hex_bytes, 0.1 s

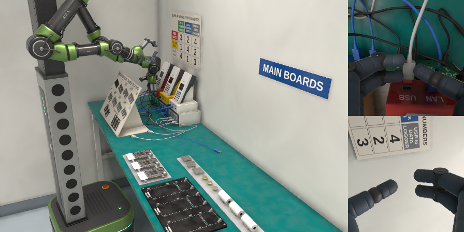R -91 295 1674, 85 -19 48, -17 -98 -10, 21, tips 0 -20 129, 12 18 131, -12 19 131. L -151 663 2005, -2 100 -1, -38 0 92, 11, tips 0 18 128, 12 -10 130, -12 -10 130. Base. Camera 1557, 0 38 93, 100 0 0

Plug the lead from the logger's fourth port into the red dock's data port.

800800800800800800D598008008008008008008008008007D480B7F88147CF81EFFF800800800800800800800800800800800800
